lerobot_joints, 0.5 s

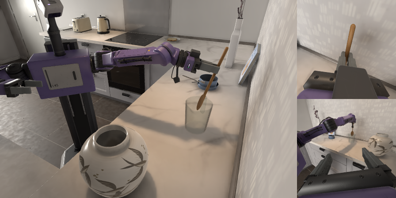R joints 68 83 126 136 148 33 -78, 397 -83 1129, 21 97 -7, 96 -20 21, 94. L joints 113 -7 -86 55 51 -33 36, 665 649 1223, 45 86 -24, 89 -46 0, 11. Torso joints 666. Camera 1238 206 1509, -81 24 -53, 29 96 -2
{"right_j1.pos": 68.0, "right_j2.pos": 82.6, "right_j3.pos": 125.5, "right_j4.pos": 136.0, "right_j5.pos": 148.2, "right_j6.pos": 33.2, "right_j7.pos": -77.5, "right_grip.pos": 100, "left_j1.pos": 113.2, "left_j2.pos": -6.7, "left_j3.pos": -85.7, "left_j4.pos": 54.9, "left_j5.pos": 51.3, "left_j6.pos": -33.2, "left_j7.pos": 36.0, "left_grip.pos": 11, "t1.pos": 665.6}

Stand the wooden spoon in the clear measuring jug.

{"right_j1.pos": 67.9, "right_j2.pos": 82.7, "right_j3.pos": 125.6, "right_j4.pos": 136.1, "right_j5.pos": 148.4, "right_j6.pos": 33.2, "right_j7.pos": -77.7, "right_grip.pos": 100, "left_j1.pos": 105.3, "left_j2.pos": -9.6, "left_j3.pos": -82.7, "left_j4.pos": 63.3, "left_j5.pos": 50.5, "left_j6.pos": -22.0, "left_j7.pos": 36.0, "left_grip.pos": 0, "t1.pos": 665.7}
